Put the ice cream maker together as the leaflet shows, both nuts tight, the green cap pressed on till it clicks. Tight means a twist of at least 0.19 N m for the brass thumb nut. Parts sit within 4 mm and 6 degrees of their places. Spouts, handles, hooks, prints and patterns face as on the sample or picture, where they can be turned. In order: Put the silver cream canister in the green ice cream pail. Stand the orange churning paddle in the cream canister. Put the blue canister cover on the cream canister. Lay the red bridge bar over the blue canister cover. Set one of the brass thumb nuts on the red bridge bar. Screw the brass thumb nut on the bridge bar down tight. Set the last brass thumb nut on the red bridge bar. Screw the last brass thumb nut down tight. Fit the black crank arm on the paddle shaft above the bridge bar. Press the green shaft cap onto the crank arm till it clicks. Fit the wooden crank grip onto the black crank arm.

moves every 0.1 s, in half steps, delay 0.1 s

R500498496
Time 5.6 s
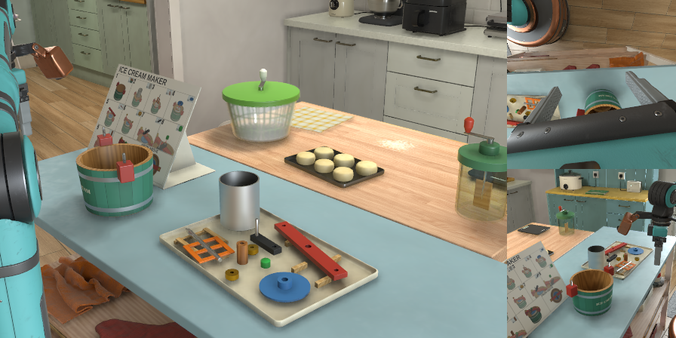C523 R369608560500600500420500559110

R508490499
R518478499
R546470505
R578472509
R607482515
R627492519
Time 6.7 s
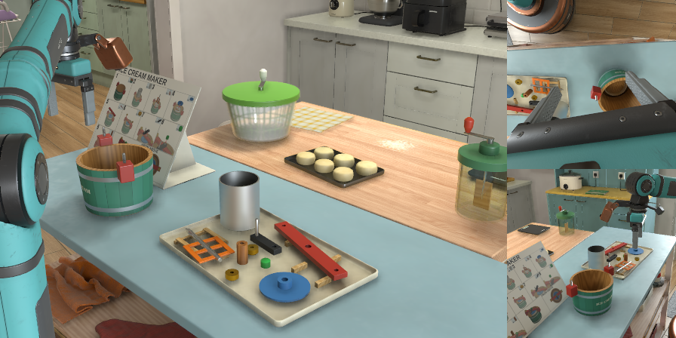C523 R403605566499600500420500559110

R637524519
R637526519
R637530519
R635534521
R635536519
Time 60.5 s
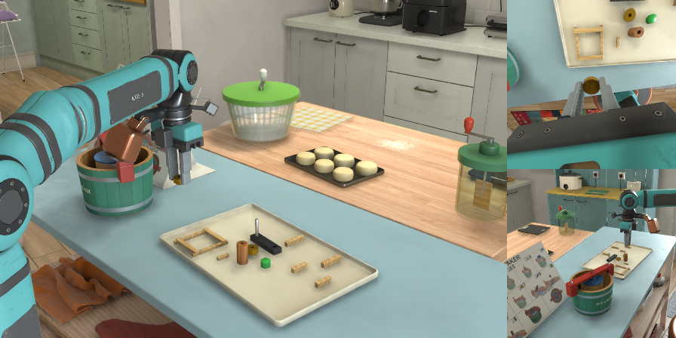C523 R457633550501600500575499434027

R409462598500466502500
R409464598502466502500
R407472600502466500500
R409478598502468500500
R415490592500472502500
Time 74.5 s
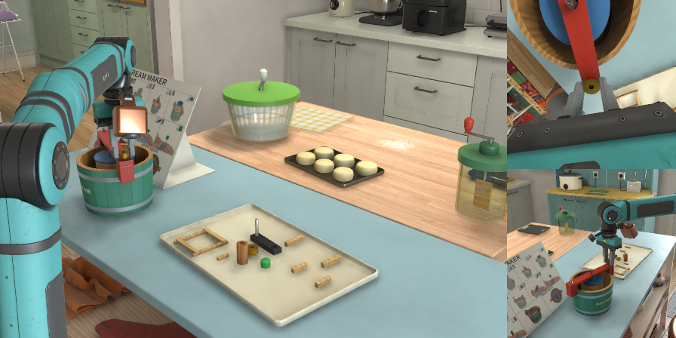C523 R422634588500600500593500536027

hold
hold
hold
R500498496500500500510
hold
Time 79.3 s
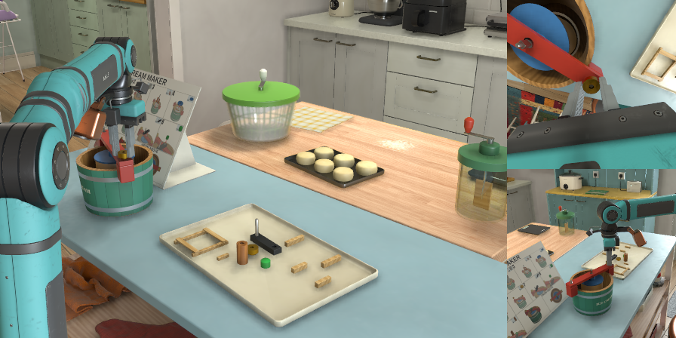C523 R421634588500600500595500469027

R502498498500558500500
R502498498500594500500
R502498496500616500500
R502498496500630500500
R502498496500634500500
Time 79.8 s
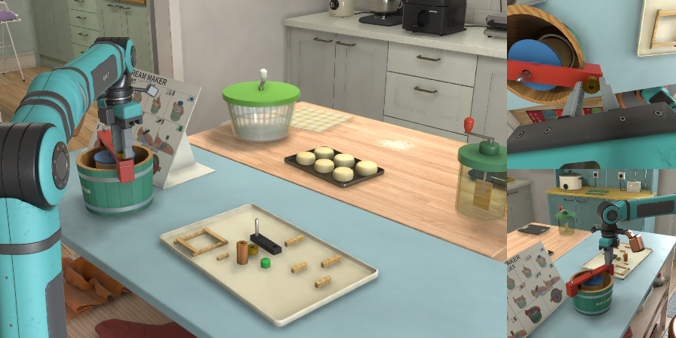C523 R421634588500600500564500423027

R502498496500634500500
R502498496500634500500
R502498496500634500500
R502498496500636500500
R502498496500636500500
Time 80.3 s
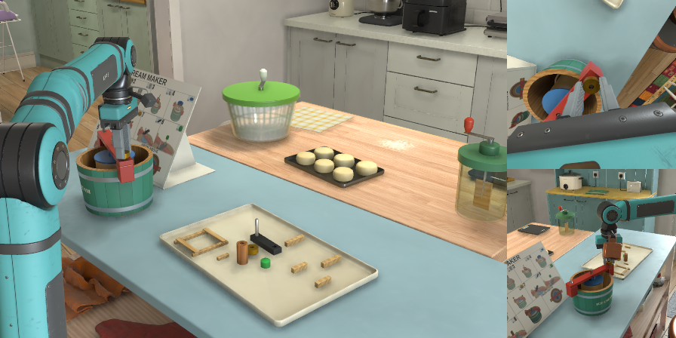C523 R421634589500600500469500405027

R502498496500636500500
R502498496500634500500
R502498496500634500500
R500498496500634500500
R500498496500634500500
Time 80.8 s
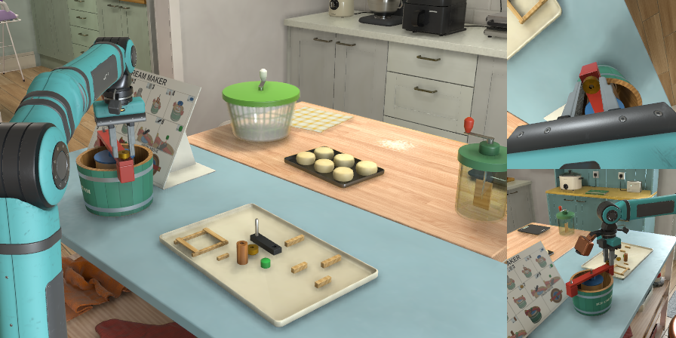C523 R422634589500600500403500477027

R500498496500634500500
R500498496500636500500
R500498496500636500500
R500498496500634500500
R500498496500634500500
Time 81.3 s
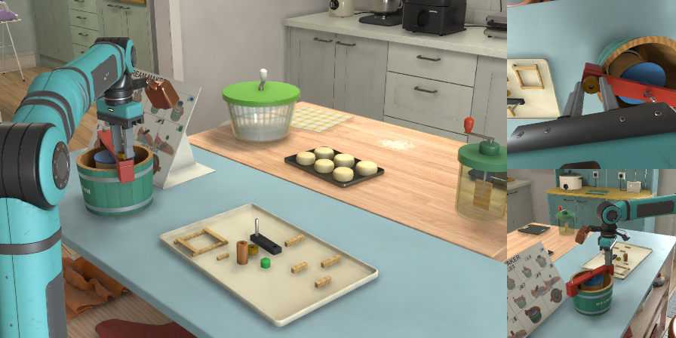C523 R422635589500600500429500571027

R500498496500634500500
R500498496500634500500
R500498496500634500500
R500498496500634500500
R500498496500634500500
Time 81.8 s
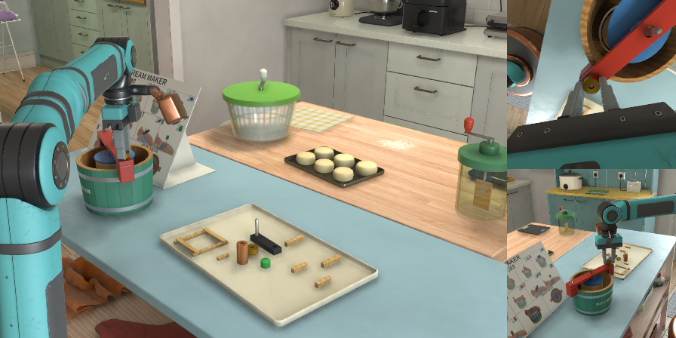C523 R422635588500600500523500597027

R500498496500628500500
R500498496500622500490
R500498496500602500500
R500498498500580500500
R500498498500556500500
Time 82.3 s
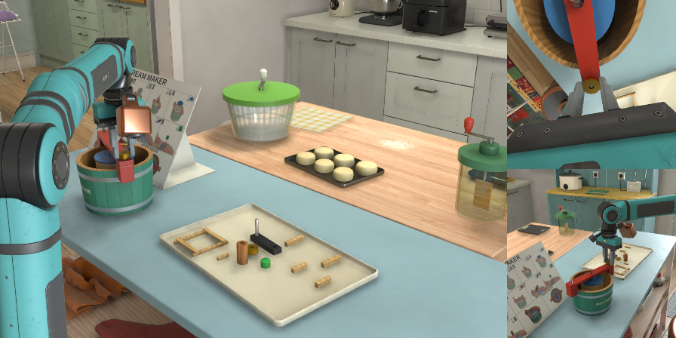C523 R422635588500600500591500542027

R500498498500538500500
R500498498500522500500
hold
hold
hold
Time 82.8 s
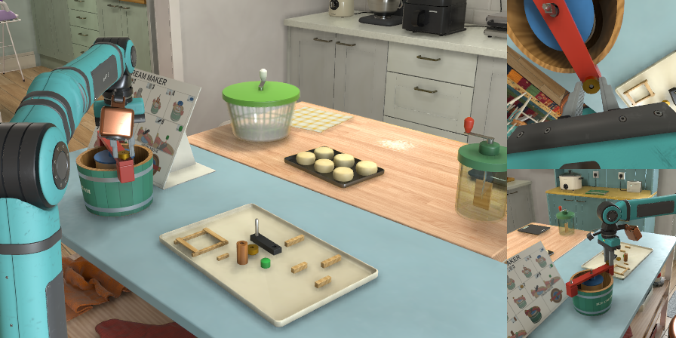C523 R422635588500600500598500521027

R500498498500500500510
hold
hold
hold
R500496496500498500500
R500498496500476500500
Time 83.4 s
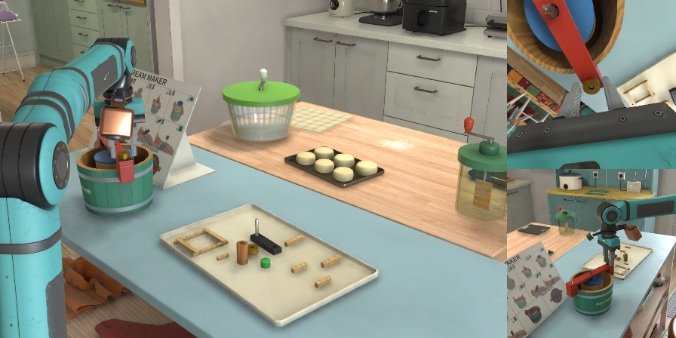C523 R422635589500600500598500521037

R500498496500448500500
R500498496500412500500
R500496496500388500500
R500496498500372500500
R500496498502366500500
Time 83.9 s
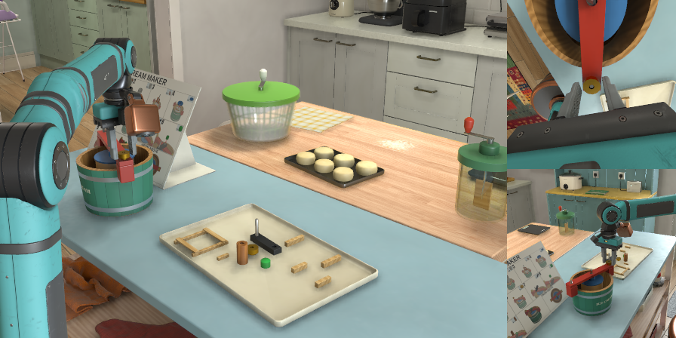C523 R422635588500600499574500568037

R500498498502366500500
R500498496502366500500
R500498496500366500500
R500496496500366500500
R502496498500366500500
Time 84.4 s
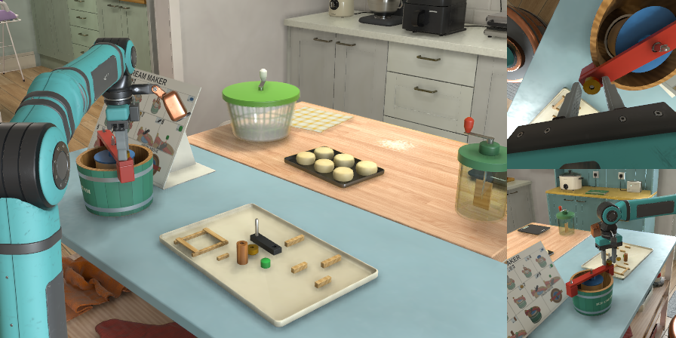C523 R421635588500600500481500598037

R502496496502366500500
R500498496502366500500
R500496496502366500500
R500496498500366500500
R500498498500366500500
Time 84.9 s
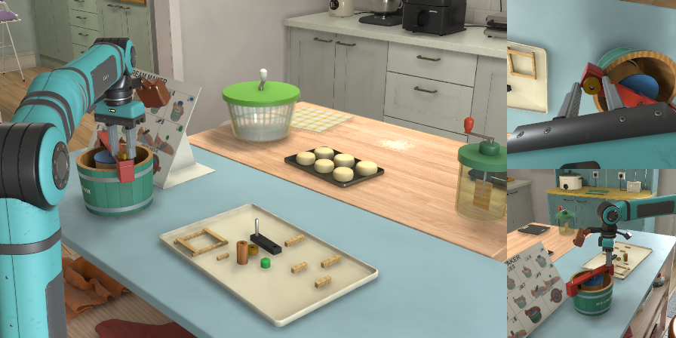C523 R422635588500600500407500536037

R500498498500366502500
R500498496500366502500
R502496496500366502500
R500496498500366500500
R500496498500366500500
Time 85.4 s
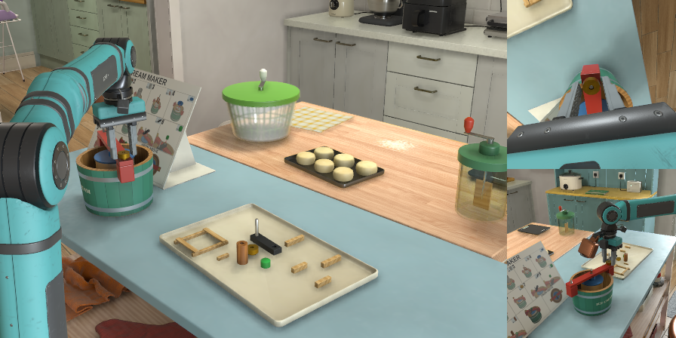C523 R422635588500600500420500439037

R500498498500368500500
R502498496500382502500
R502498496500404502487
R500496498500440500500
R500496498500472500500
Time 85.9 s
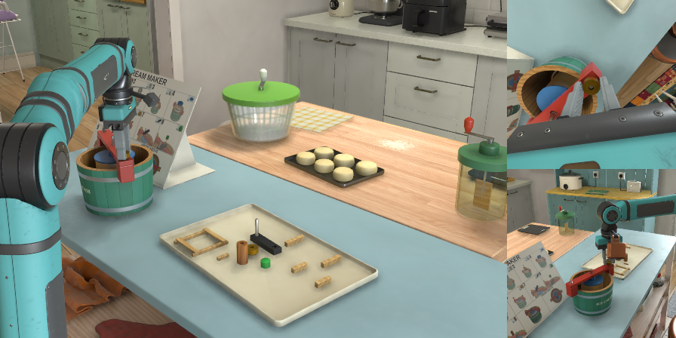C523 R422635588500600500496500400028

R500498498500492500500
R500498498500504500500
R500498498500532500500
R500498498500564500500
R500498498500598500500
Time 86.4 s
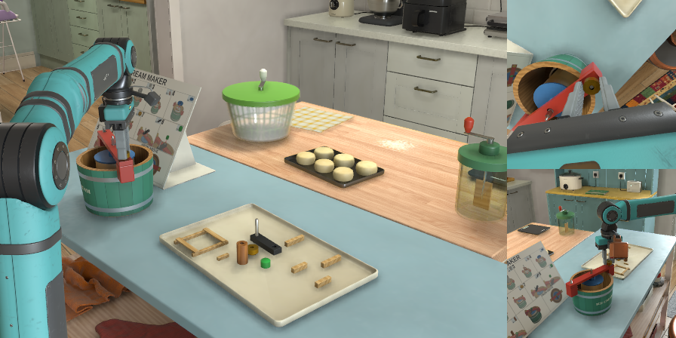C523 R422635588500600500494500400028

R500498498500618500500
R500498498500630500500
R500498498500634500500
R500498498502634500500
R500498498502634500490
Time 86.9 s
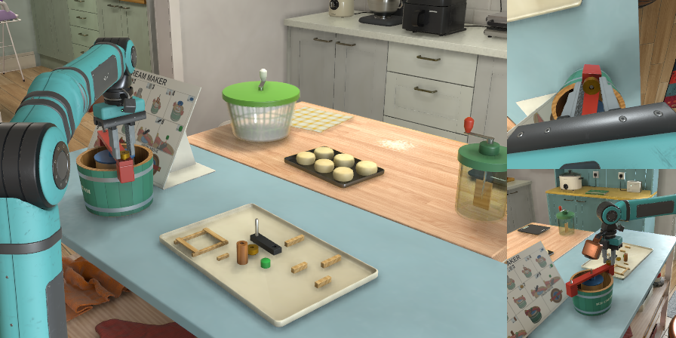C523 R422635588500600499418499443028

R500498498502618498500
R500498498500594498500
R500498498500566498500
R500498496500546500500
R500498496500528500500
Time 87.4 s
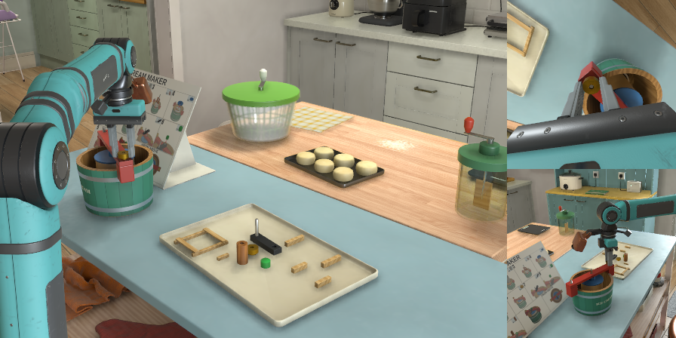C523 R421635589500600500401500512028

hold
hold
hold
R502498498500520500500
R502498498500538500500
R502498498500544500500
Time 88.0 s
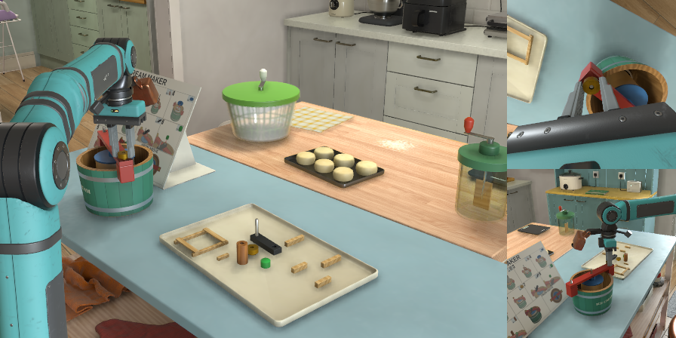C523 R421635588500600500402500522027

R500498496500534500500
R500498496500522500500
hold
hold
hold
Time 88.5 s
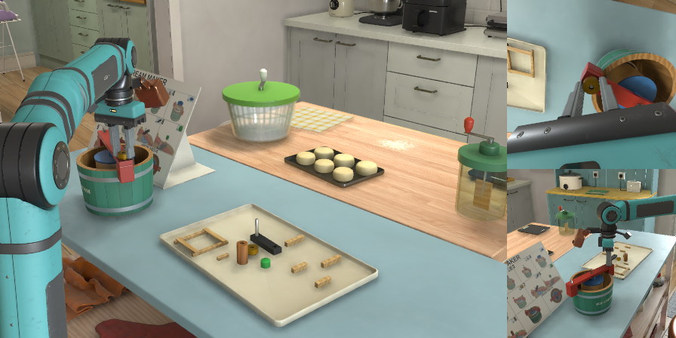C523 R421635588500600500409500542027

R500498496500504500511
hold
hold
R500496498
hold
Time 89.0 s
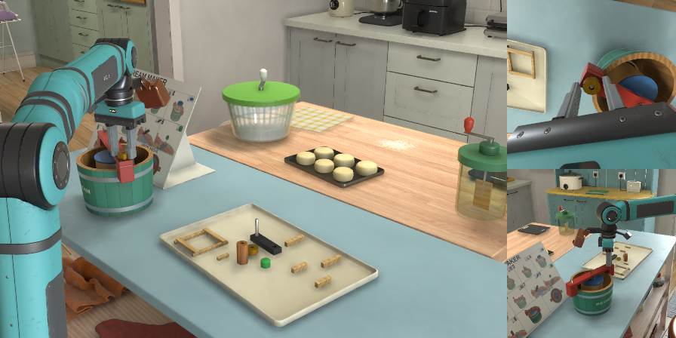C523 R422635588500600499410500543038

hold
hold
R502488496
R502478496
R507458492
R515446487502494500500
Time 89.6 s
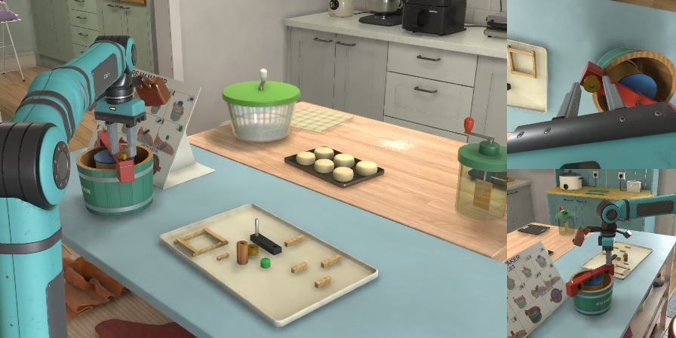C523 R422633588500600499410500543038

R544450471502478500500
R576466451500456500506
R605488435500430500500
R619504426500410500500
R624518422500400500500
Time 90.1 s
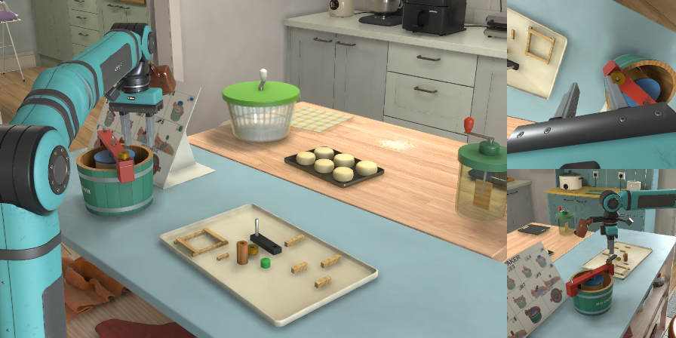C523 R435626580499600500401500516044

R624528420500396500500
R622536422500394498500
R622542422500394498500
R619548424500394500500
R617554426500394500500
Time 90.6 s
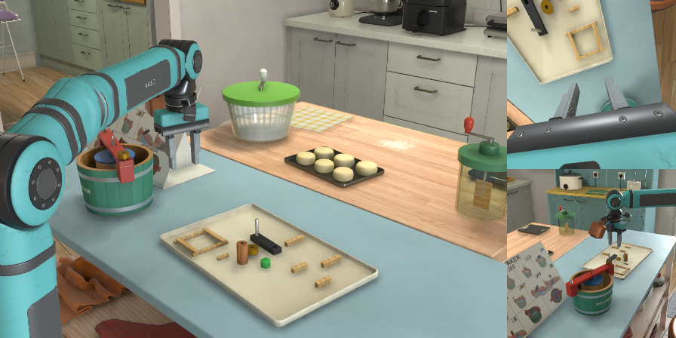C523 R462633564500600500419500441044

R613562428500394500500
R609568429500396498500
R603578435500398498500
R594584442498402498500
R575588453498416500500
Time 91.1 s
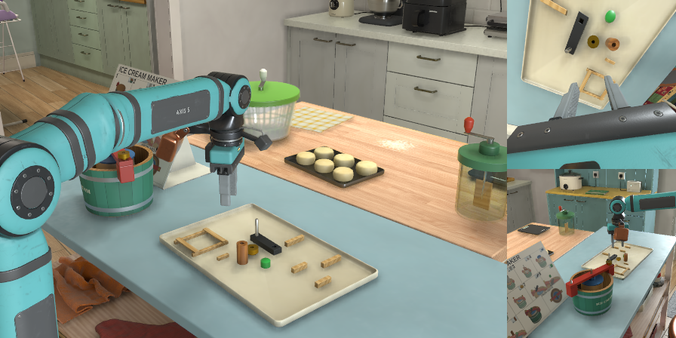C523 R486648549500600501485501401044

R557586464498434500500
R534576478500460500500
R519562487500480498500
R506542494
R502526498
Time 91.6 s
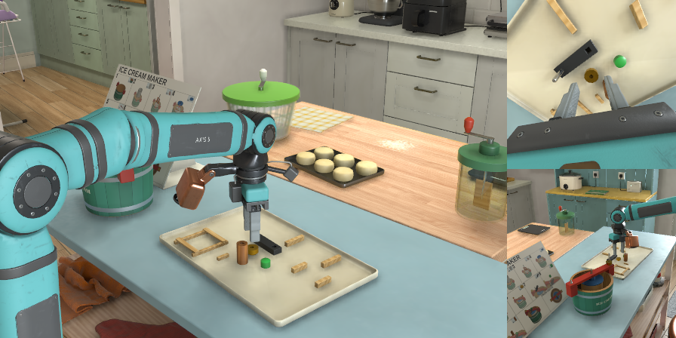C523 R496665543500600500523500403044

R498512498
R498504498500500500500
R498498498
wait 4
R498498500
R498498502
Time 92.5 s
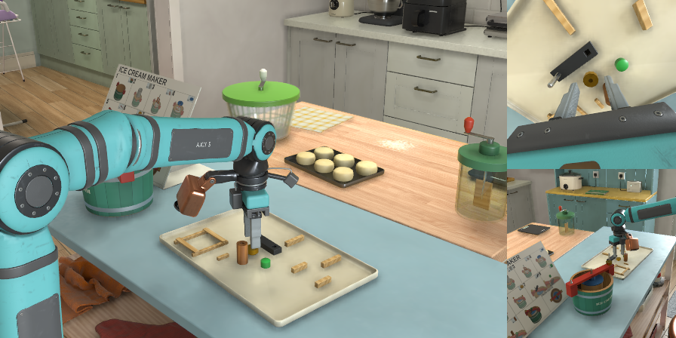C523 R496668543500600500523500403044

hold
hold
hold
R498510498
R498522498
R498532498
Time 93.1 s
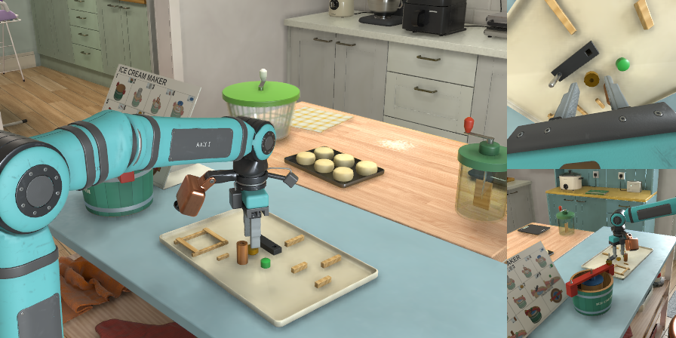C523 R496668543500600500523500403044

R498532498
R498522498
hold
R500500498
R500498498500500500460
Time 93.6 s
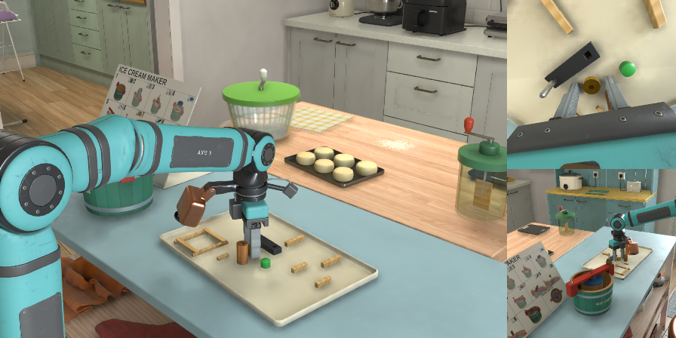C523 R496674543500600500523500403044

R500498498500500500460
R498498498500500500467
hold
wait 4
R500488498
R500474500
